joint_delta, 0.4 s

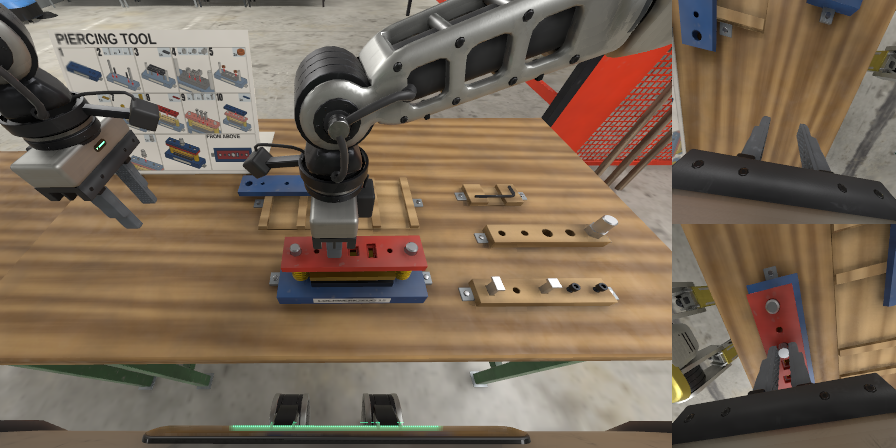R joints 112 13 -107 115 -75 71 5, 317 3 980, 0 0 -100, 100 1 0, 14. L joints 116 71 -109 122 -80 90 -40, 358 291 1012, 0 0 -100, -100 -1 0, 38. Torso joints 420. Base. Head 0 52. Camera 115 0 1286, 62 0 -79, 0 -100 0

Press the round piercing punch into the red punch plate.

R492498491501487492505486
